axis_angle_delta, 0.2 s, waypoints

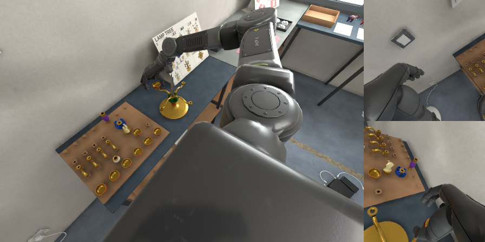R 460 -428 168, 0 1 -100, 79 61 0, 54, tips 15 12 124, 24 81 126, 6 81 126, -10 40 66, -21 39 59. L 445 241 541, -26 0 -97, -97 0 26, 96, tips 15 12 123, 21 -106 124, 4 -106 125, -13 -107 122, -28 -104 102. Base. Head -55 57. Camera 32 -59 700, 31 -44 -84, -82 -58 0

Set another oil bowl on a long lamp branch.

right position: -6.1 8.8 -1.8; rotation: 0.00 0.00 1.00 33.6; gripper: 5.4; thumb: 0.0 0.0 0.0; index: 0.0 -0.1 0.0; middle: 0.0 0.0 0.0; ring: 0.0 -0.1 -0.1; little: 0.1 -0.1 0.0
left position: 0.0 0.0 0.0; rotation: 0.33 -0.94 -0.04 0.8
base: 0.0 0.0 0.0
head: 0.2 -0.1
